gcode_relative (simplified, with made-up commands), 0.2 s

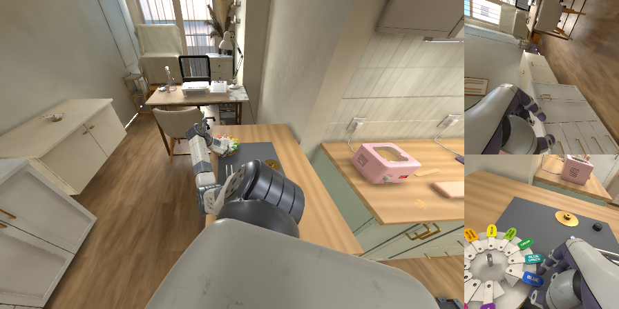R 325 -705 57, 6 -36 -93, -98 -18 1, 12, tips 15 29 124, 16 67 126, 6 44 68, -10 41 61, -22 41 55. L 480 339 324, 55 15 -82, -35 93 -6, 12, tips 15 -28 125, 16 -66 126, 7 -43 74, -10 -40 66, -22 -39 59. Base. Head -73 42. Camera 75 -80 640, 22 -71 -67, -96 -29 0

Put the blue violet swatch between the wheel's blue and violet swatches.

T1 G91 G1 X0.0 Y-0.2 Z9.1 A0.0 B0.0 C0.0 S12.5
T1 M100 (middle) 0.0 -0.1 1.0
T1 M100 (ring) 0.0 0.0 0.9
T1 M100 (little) -0.1 0.0 1.0
T2 G91 G1 X0.0 Y0.0 Z0.0 A0.0 B0.0 C0.0 S11.6
